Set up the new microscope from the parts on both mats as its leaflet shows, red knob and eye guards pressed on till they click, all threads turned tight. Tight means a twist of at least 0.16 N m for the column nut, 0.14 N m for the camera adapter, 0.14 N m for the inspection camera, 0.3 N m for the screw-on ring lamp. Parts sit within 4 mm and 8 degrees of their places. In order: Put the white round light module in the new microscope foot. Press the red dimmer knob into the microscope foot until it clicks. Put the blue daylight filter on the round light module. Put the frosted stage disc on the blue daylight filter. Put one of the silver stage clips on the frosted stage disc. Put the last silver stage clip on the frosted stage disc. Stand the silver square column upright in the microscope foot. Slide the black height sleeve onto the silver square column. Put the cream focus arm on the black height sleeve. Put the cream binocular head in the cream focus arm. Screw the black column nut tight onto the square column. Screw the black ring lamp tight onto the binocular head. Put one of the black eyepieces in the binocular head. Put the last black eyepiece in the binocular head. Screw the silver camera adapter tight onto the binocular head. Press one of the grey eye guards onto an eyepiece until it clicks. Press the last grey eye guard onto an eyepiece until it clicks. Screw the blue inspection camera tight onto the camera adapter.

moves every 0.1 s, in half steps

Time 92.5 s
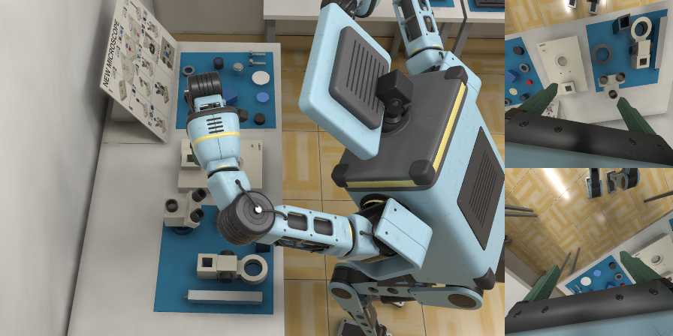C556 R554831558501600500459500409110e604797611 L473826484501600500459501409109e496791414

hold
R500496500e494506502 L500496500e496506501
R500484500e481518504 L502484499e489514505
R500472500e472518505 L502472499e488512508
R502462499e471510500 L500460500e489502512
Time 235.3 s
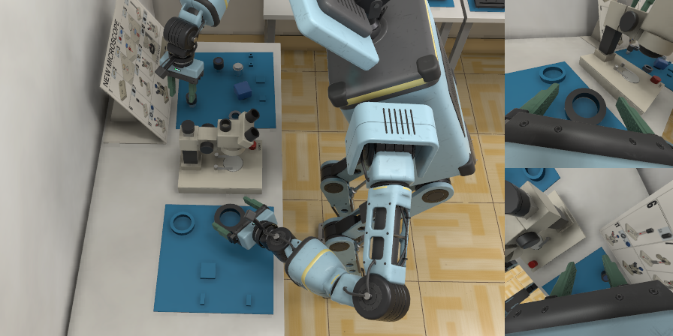C556 R450851546496598483404501529049e500780613 L485879467437541566572499569105e569823382

R494534541494414502500
R497534541493412500500e500540514
R498534543494412499500e499536506
R498534543494412499500e498534497
R498538543495412496500
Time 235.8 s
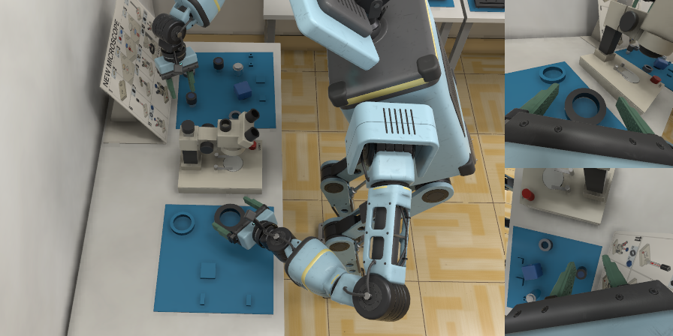C556 R449861557513597480414501449049e500791617 L485879467437541566572499569105e569822382

R496538544497412495500
R499542544497412495500
R497540546497414495500
R499540544499418496500
R499536534499436496500
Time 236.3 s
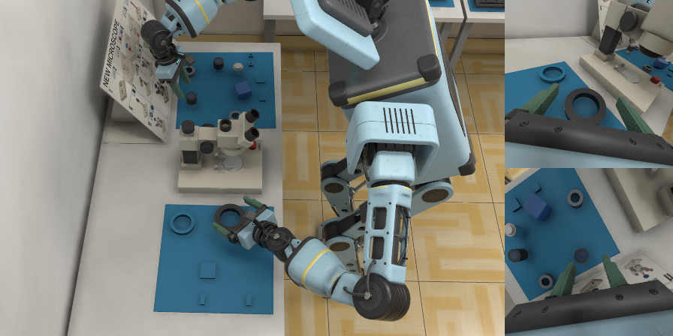C556 R449872570530595494479501402049e498800609 L485879467437541566572499569105e569822383

R500528522499460498500
R502518511500480500500
hold
hold
R500500500
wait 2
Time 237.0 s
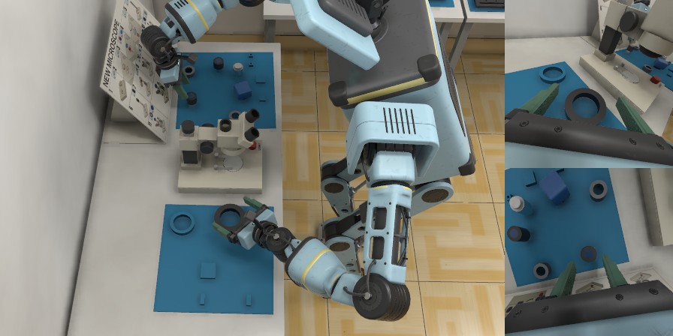C556 R449876573531595500498500400049e498803607 L485879467437541566572499569105e569822383

L501512504
L498524508
L494538509
L494546509
L496538508
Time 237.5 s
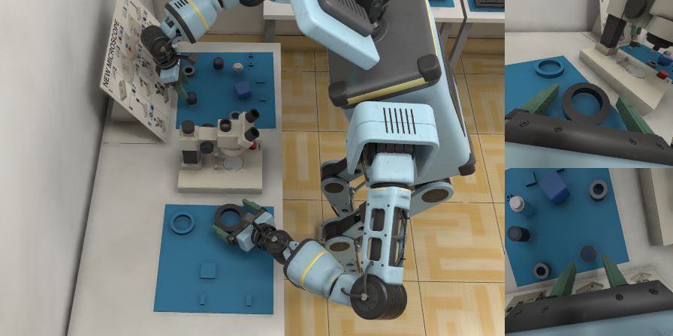C556 R449876573531595500498500400049e498802607 L484887469437541566572499569105e568830386

L498524504
L498512501
hold
hold
L500500500500500500460
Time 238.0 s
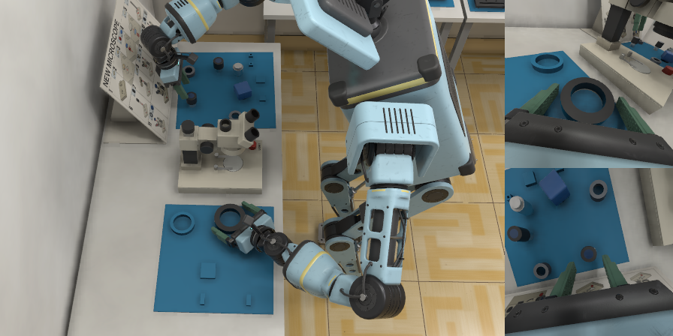C556 R449876573531595500498500400049e498802607 L484890470437541566572499569105e569832387

L500500500500500500460
L500500500500500500460
L500500500500500500460
L500500500500500500490
L500500500500500500490
L500500500500500500490
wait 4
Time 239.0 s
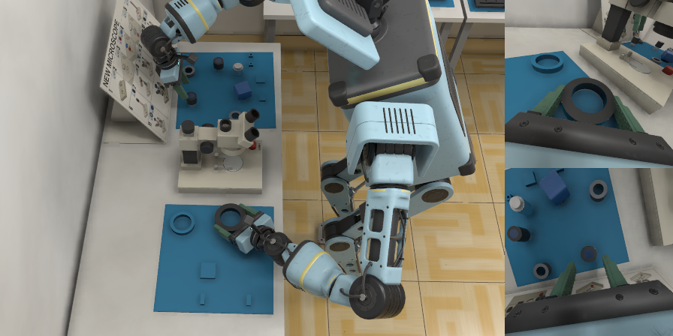C556 R449876573531595500498500400049e498802607 L484890470437541566572499569084e569832387

L501484502
L500464507
L499446537
L500440570499500503500
L500452597
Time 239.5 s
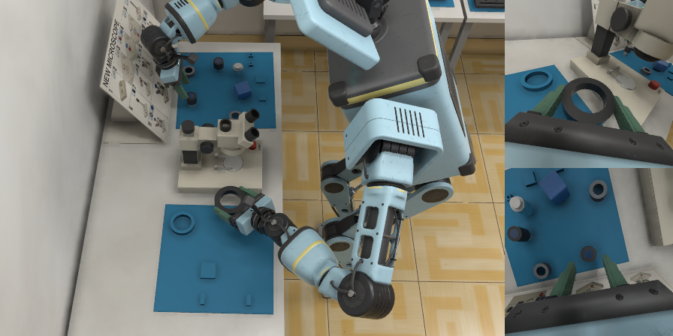C556 R449876573531595500498500400049e498802607 L484878480436540566572500570084e561827386

L501470615501500502500
L502482620501498502500e439568556
L503486614e446572566
L502488595
L500486568499500503500
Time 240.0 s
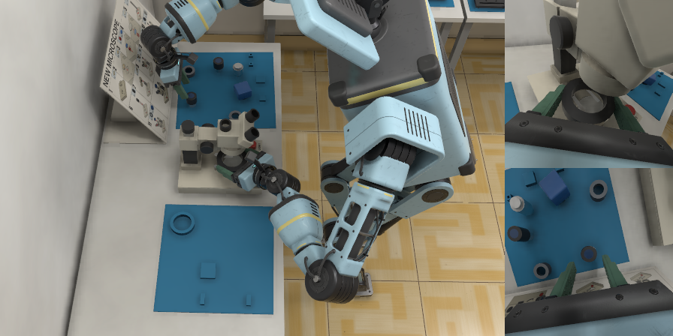C556 R449876573531595500498500400049e498803608 L485874510435539565571501570084e545842400

L502480535
L502476511500500500500
L500484500
hold
hold
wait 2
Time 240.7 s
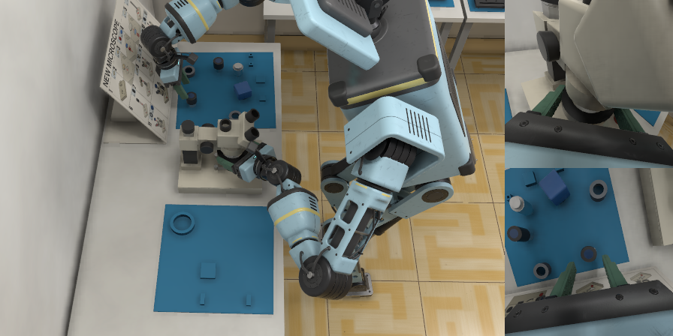C556 R449876573531595500498500400049e498803608 L485870512435539565571501570084e542843403

L502490499
L502480499
L500478500
L500480500
L500484500
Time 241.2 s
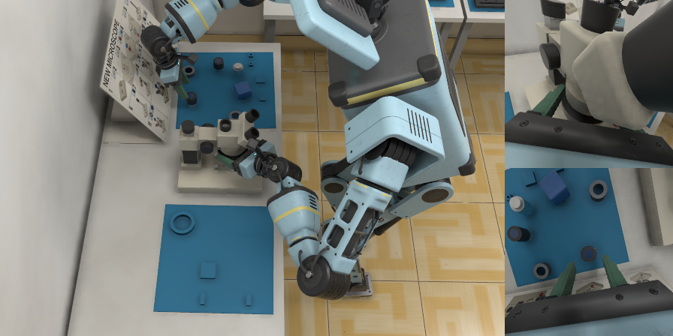C556 R449876573531595500498500400049e498803608 L485866512435539565571501570084e541842402

L500486500
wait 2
R500500500
hold
L500496500498498501500
L500496500500488500500
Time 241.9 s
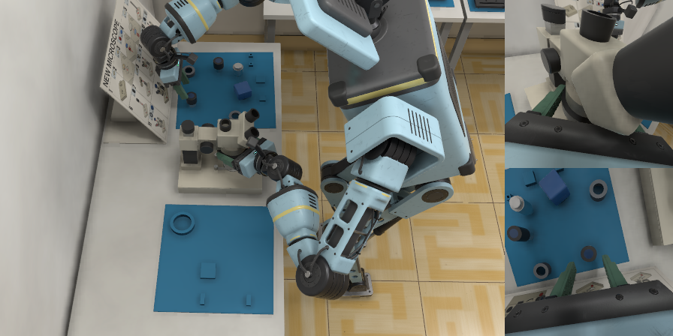C556 R449876573531595500498500400049e498803607 L485865512434539565571501571084e540841403

L499496498500474500500
L499496498500460500500
L499496498500450500500
L501496497503446501500
L501496497503446501500
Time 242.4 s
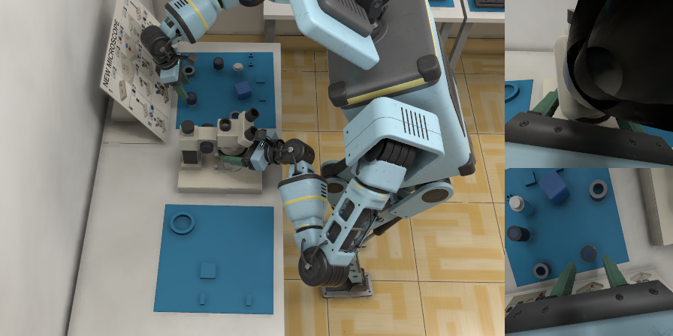C556 R449876573531595500498500400049e498803607 L484865512415539535538500592084e544857418

L502496499502446499500
L502496499502448499500
L504496499502456499500
L504494499502468499500
L506496501500482500500
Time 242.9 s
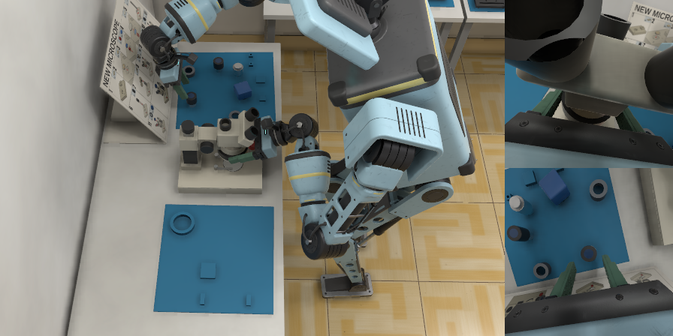C556 R449876573531595500498500400049e498803607 L484864511408539497496499600084e547869441

L504496502
hold
hold
L504502502
L504506502
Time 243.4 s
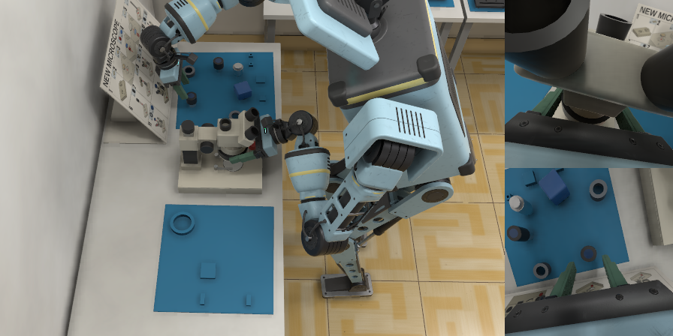C556 R449876573531595500498500400049e498803607 L484865511408539494493499600084e547869443

L504506502
hold
hold
L504504502
L504502502501502497515
hold
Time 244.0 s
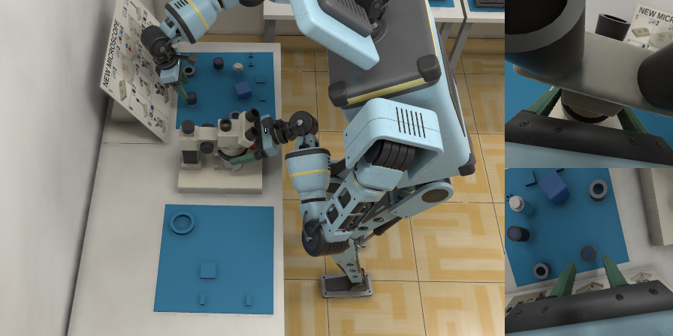C556 R449876573531595500498500400049e498803607 L484865511408539494493498600099e547869443

L503504501499500498500
hold
hold
hold
L500500500499516503500
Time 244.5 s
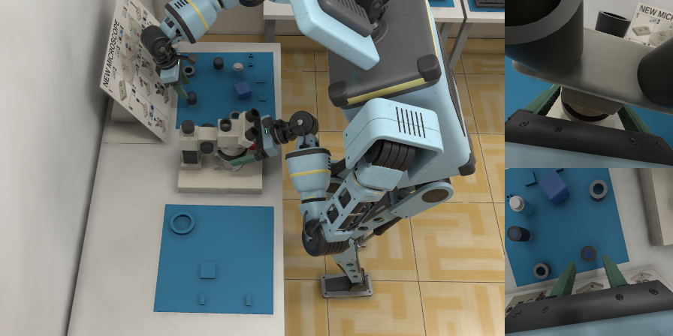C556 R449876573531595500498500400049e498803607 L485865511408539496495499600099e547869443

L498502501500534507500
L496504501500548514500
L497506502503558522500
L497506502507562529500
L499508503510564529500
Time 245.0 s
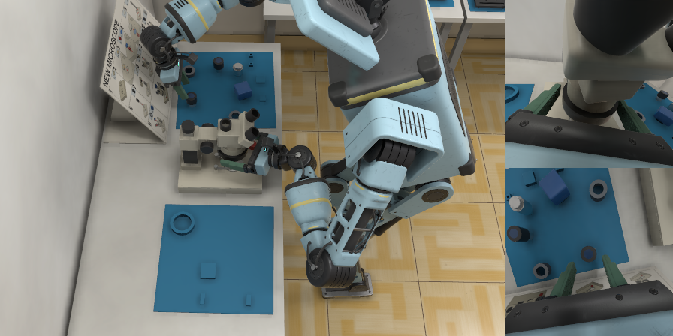C556 R449876573531595500498500400049e498803607 L484866512412520542543500590099e548858416

L499506503511564527500
L501506502512562521500e507446439
L503506501508548512500
L503504501501532504500e495476479
L501500502498522501500
